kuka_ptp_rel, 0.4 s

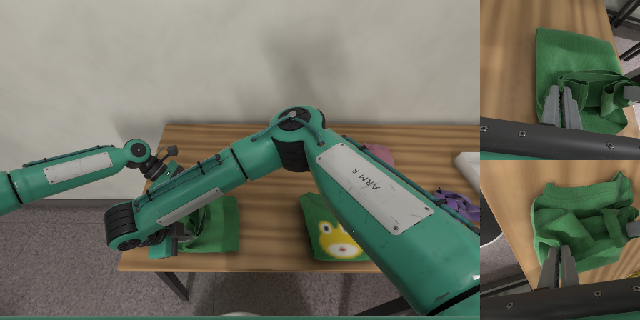R joints 81 -18 -112 91 74 -98 19, 387 146 825, 27 -37 -89, 96 11 25, 5. L joints 61 50 -86 95 120 -60 -70, 509 152 819, -28 -70 -66, -96 20 20, 4. Torso joints 640. Base. Head 0 49. Camera 134 3 1428, 66 0 -75, 0 -100 0

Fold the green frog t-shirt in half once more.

R: PTP_REL {A1 -0.90, A2 -0.30, A3 -1.16, A4 -0.98, A5 -0.37, A6 0.04, A7 -0.33}
R: GRIP(6.6)
L: PTP_REL {A1 -1.44, A2 -0.52, A3 0.47, A4 -0.90, A5 0.27, A6 0.81, A7 -1.80}
L: GRIP(0.0)
